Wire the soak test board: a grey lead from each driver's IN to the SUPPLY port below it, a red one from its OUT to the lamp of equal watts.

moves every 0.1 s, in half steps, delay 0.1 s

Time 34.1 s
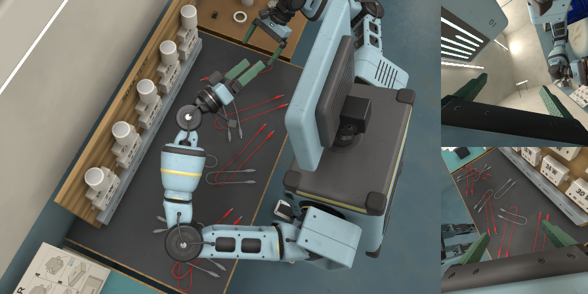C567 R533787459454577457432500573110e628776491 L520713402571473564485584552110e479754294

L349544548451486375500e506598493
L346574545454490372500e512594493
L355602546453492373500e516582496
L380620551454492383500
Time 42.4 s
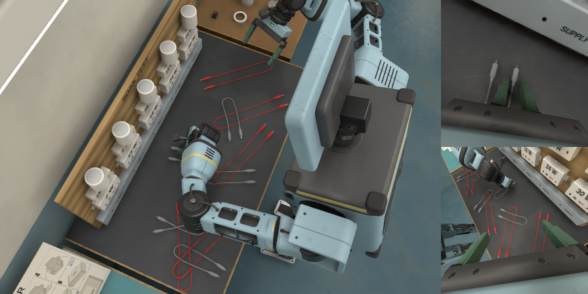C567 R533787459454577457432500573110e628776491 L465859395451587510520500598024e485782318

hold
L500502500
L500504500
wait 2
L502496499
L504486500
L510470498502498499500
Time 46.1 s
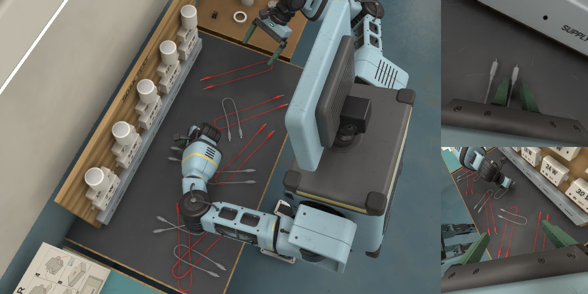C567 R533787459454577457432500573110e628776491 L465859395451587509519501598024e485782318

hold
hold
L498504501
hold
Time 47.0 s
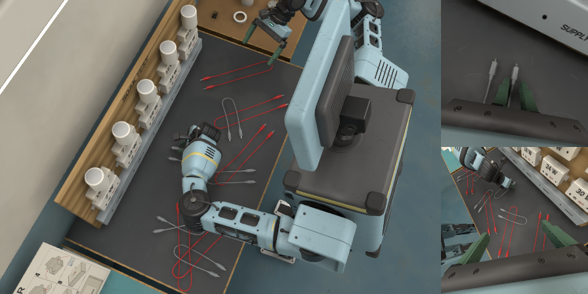C567 R533787459454577457432500573110e628776491 L465859395451587509519501598024e485782319

L499496498
L501486497
L504468499
L510454498e491470493
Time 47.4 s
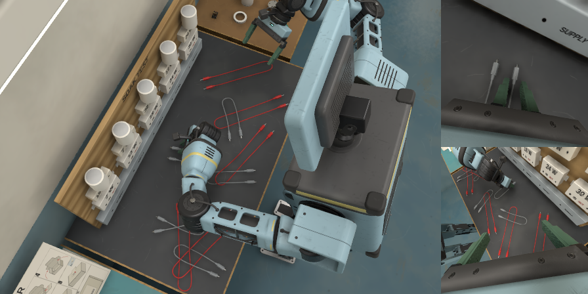C567 R533787459454577457432500573110e628776491 L465857395451587508518501598024e485781318

L513452499
L510464498
L506480500
L504494499500500500500
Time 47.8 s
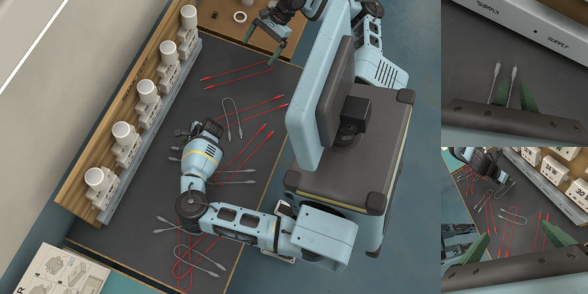C567 R533787459454577457432500573110e628776491 L468848394451587509519501598024e484776317

hold
L500500500
hold
L496508501
L491522504500498500500
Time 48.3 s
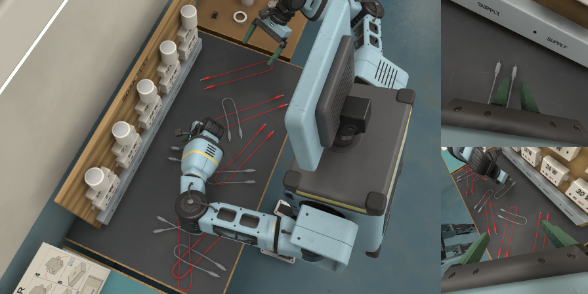C567 R533787459454577457432500573110e628776491 L468847394451587509519501598024e483776317

L486532503502496499500
L486532503
L488530502
L494532502501500502500
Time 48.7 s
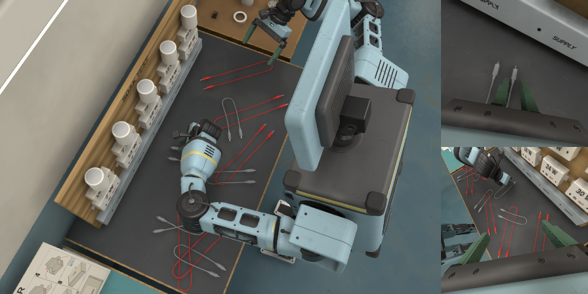C567 R533787459454577457432500573110e628776491 L465853395451587508517500599024e484779318

L496524501e505506507
hold
hold
hold
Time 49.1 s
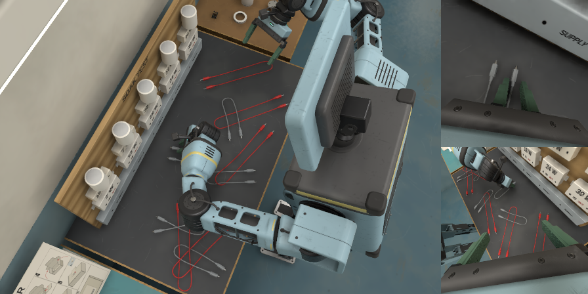C567 R533787459454577457432500573110e628776491 L464858396450586509517500599024e485781319

hold
L499504498
L500506500
L500504500
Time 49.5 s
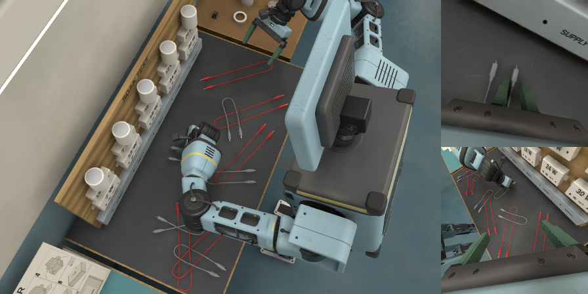C567 R533787459454577457432500573110e628776491 L464858395450586509517500599024e485781319

hold
hold
L500504500
L500506500
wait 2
L502496499
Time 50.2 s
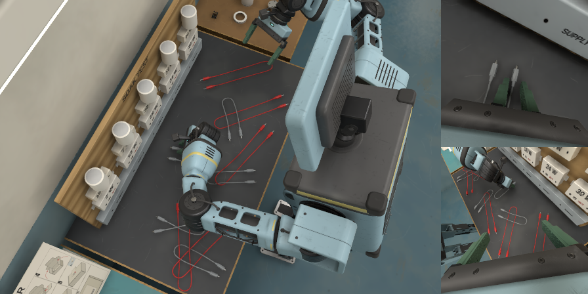C567 R533787459454577457432500573110e628776491 L464859395450586509517500599024e486782319

L504486499
L511470500
L517464500
L519470499500498500500
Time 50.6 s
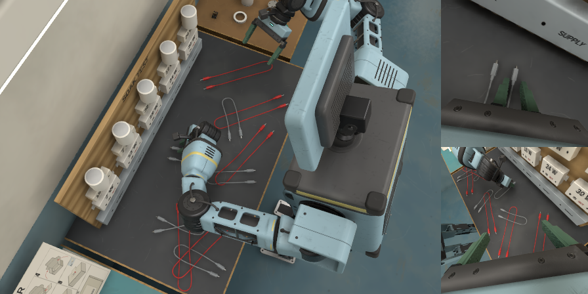C567 R533787459454577457432500573110e628776491 L466855395450586509517500599024e485780318

L514480499
L508490499
hold
hold
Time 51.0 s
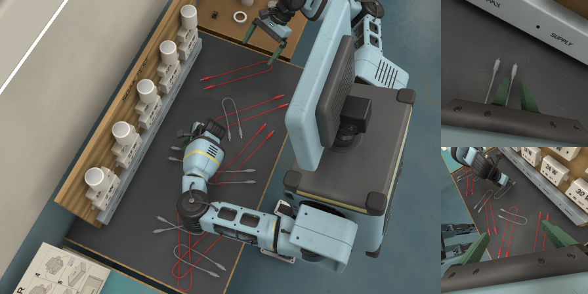C567 R533787459454577457432500573110e628776491 L469851395450586508516500599024e484778318

L482512503
L465524505499500498500
L467528502e503508507
L477526502500502500500
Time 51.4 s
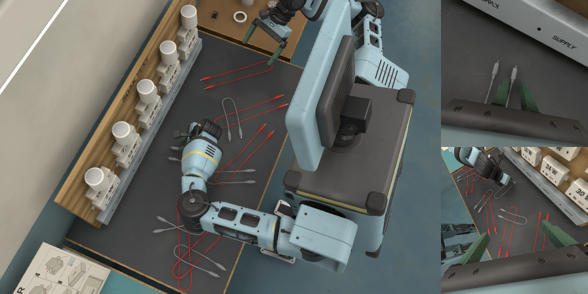C567 R533787459454577457432500573110e628776491 L465853395451587508516500599024e485780318

L486526501
L494524500
L498516501
hold
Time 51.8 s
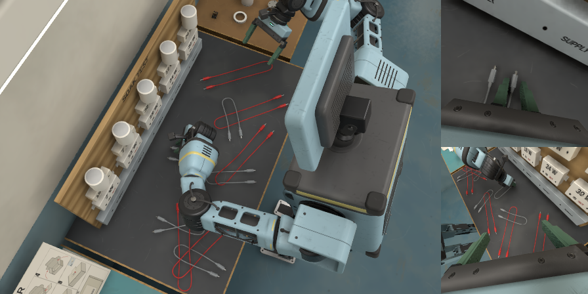C567 R533787459454577457432500573110e628776491 L461859396451587508517500599024e486782319

hold
hold
L500504500500500500476
hold
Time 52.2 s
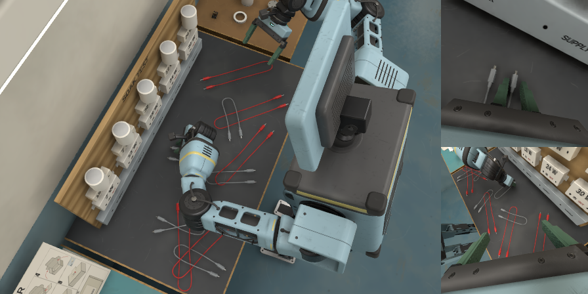C567 R533787459454577457432500573110e628776491 L461859396451587508516500599024e486782319

hold
hold
hold
hold
L500490500
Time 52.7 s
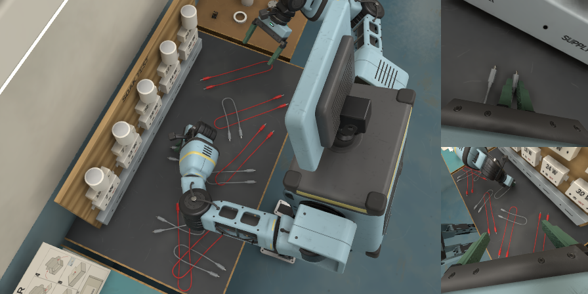C567 R533787459454577457432500573110e628776491 L461859396450586508516501599011e486782320

L498474501
L487454505500506500500
L478444511500512500500e488462492
L459450516500522500500e491462493
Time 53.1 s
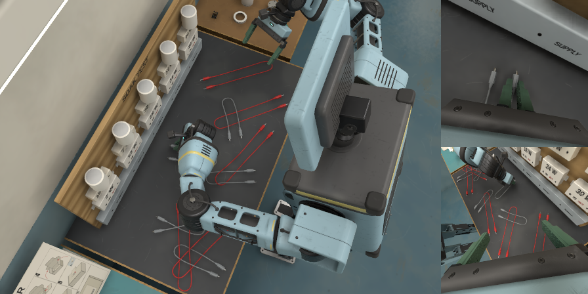C567 R533787459454577457432500573110e628776491 L460853396451587509518500598011e485779318

L447464523500530500500e493474494
L452478521500526500500e497486497
L466490513500518500500e497494499
L481492507
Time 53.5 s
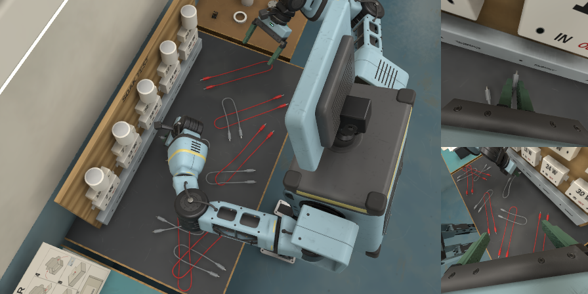C567 R533787459454578457432500573110e628776491 L451845400454587517536501593011e483774317

hold
hold
hold
L494502502
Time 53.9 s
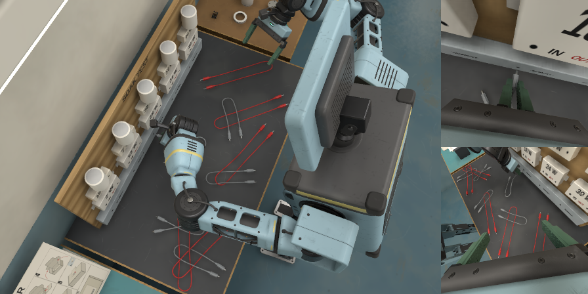C567 R533787459454577457432500573110e628776491 L448844401454587519539500592011e483773317

L487504505502502499500
L483504507
L485502506
L487500505
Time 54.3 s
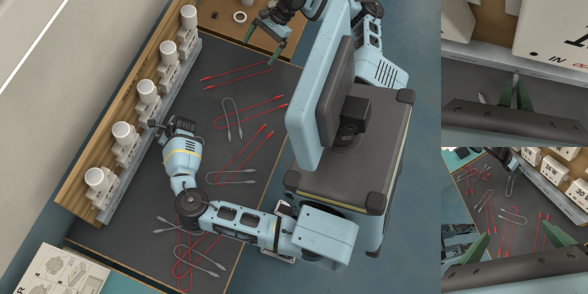C567 R533787459454577457432500573110e628776491 L446845402455587520540499592011e483774318

L487500505
L487500505
hold
hold
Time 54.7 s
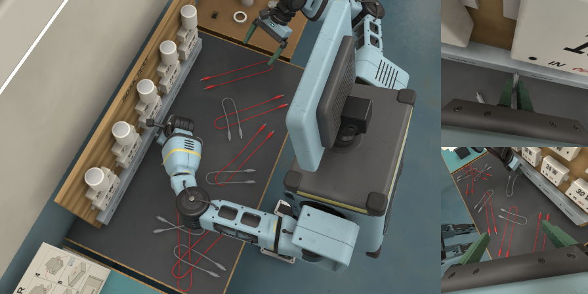C567 R533787459454577457432500573110e628776491 L446845402456587520540500592011e484774319

L483500507502500506500
L478498509503500507500
hold
hold
